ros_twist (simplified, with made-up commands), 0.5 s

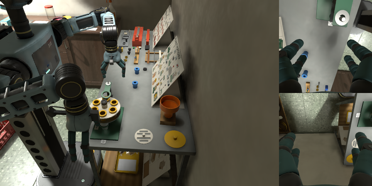R 404 -401 1147, 0 0 -100, 0 100 0, 112, tips 19 -66 131, 19 66 131, -19 66 131, -19 -66 131. L 402 77 1070, 0 -1 -100, -99 -13 0, 84, tips 19 49 131, 19 -50 131, -19 -49 131, -19 49 131. Base. Camera 588 -749 1631, -5 77 -64, 100 6 0

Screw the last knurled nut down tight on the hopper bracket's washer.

right_twist: {linear: {x: 0.000, y: 0.001, z: 0.000}, angular: {x: 0.00, y: 0.00, z: 0.00}}
right_gripper: {position: 0.112}
right_thumb: {thumb_x: 0.000, thumb_y: 0.000, thumb_z: 0.000}
right_index: {index_x: 0.000, index_y: 0.000, index_z: 0.000}
right_middle: {middle_x: 0.000, middle_y: 0.000, middle_z: 0.000}
right_ring: {ring_x: 0.000, ring_y: 0.000, ring_z: 0.000}
left_twist: {linear: {x: 0.080, y: 0.205, z: -0.077}, angular: {x: 0.01, y: 0.01, z: 1.20}}
left_gripper: {position: 0.042}
left_thumb: {thumb_x: 0.000, thumb_y: -0.036, thumb_z: 0.000}
left_index: {index_x: 0.000, index_y: 0.033, index_z: 0.000}
left_middle: {middle_x: 0.000, middle_y: 0.033, middle_z: 0.000}
left_ring: {ring_x: 0.000, ring_y: -0.034, ring_z: 0.000}
cmd_vel: {linear: {x: 0.000, y: 0.000}, angular: {z: 0.000}}
